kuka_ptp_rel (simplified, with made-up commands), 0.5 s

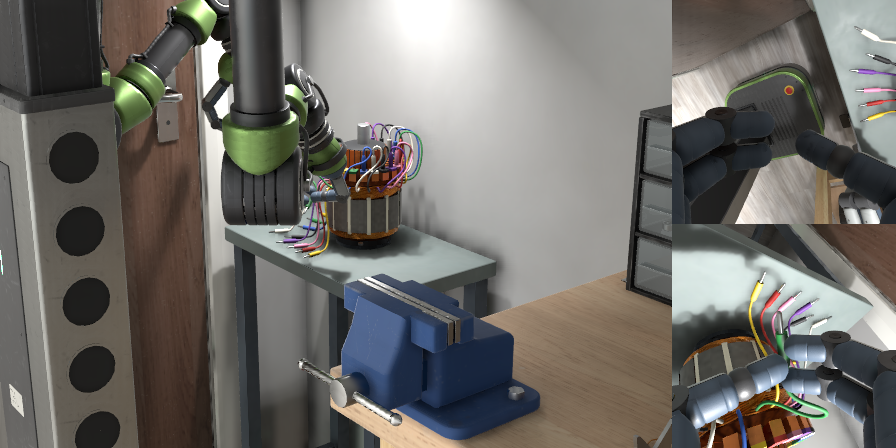R joints -52 -2 106 -29 -84 -66, 398 134 112, 22 53 -82, -62 72 31, 0, tips 0 -6 128, 12 9 133, -12 5 131. L joints 16 -15 140 21 -103 145, 334 272 209, -18 8 -98, 86 -47 -19, 13, tips 0 16 130, 12 -14 131, -12 -14 131. Torso joints 665. Base. Camera -619 -1353 672, 55 77 -32, 81 -59 -1

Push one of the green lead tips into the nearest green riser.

R: PTP_REL {A1 -11.89, A2 -0.62, A3 -3.10, A4 -20.88, A5 0.22, A6 34.76}
R: SET_thumb({thumb_x 0.0, thumb_y 2.8, thumb_z -3.2})
R: SET_index({index_x 0.0, index_y -1.8, index_z -1.4})
R: SET_middle({middle_x 0.0, middle_y -2.2, middle_z -2.2})
L: GRIP(13.4)
